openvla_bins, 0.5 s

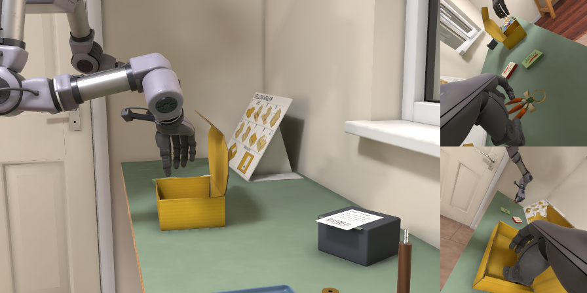R -116 47 1189, 2 95 30, 8 -30 95, 35, tips 15 22 124, 23 72 125, 5 72 125, -13 72 122, -34 73 109. L -138 25 1838, 14 96 22, -42 -14 89, 23, tips 15 -20 108, 23 -71 109, 5 -45 64, -12 -42 58, -28 -39 52. Base. Camera 1180, -1 -99 -16

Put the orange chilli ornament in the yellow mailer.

128 128 128 128 128 128 94 128 128 128 128 128 128 128 128 128 128 128 128 128 128 128 128 106 124 128 128 128 21 128 128 128 128 128 128 128 128 128 128 128 128 128 128 128 128 128 128
